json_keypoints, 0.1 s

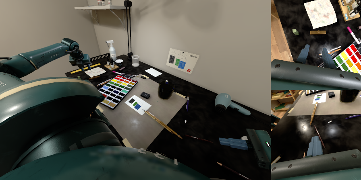R 442 -92 73, -27 80 -54, 95 32 0, 0. L 250 750 151, 24 40 -89, 86 -51 0, 40. Base. Head 46 41. Camera 88 60 476, 52 54 -66, 72 -70 0
{"right": {"points": [473.7, -188.1, 137.8, 432.2, -95.5, 73.1, 451.1, -89.1, 73.1]}, "left": {"points": [221.2, 702.5, 257.7, 275.3, 734.7, 151.3, 224.0, 765.1, 151.1]}, "base": [0.0, 0.0, 0.000], "head": [0.800, 0.722]}

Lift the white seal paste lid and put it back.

{"right": {"points": [473.8, -188.1, 137.7, 432.2, -95.4, 73.0, 451.1, -89.1, 73.0]}, "left": {"points": [198.3, 755.6, 230.8, 255.9, 793.6, 128.1, 204.3, 823.5, 127.6]}, "base": [-0.1, 0.2, 0.000]}
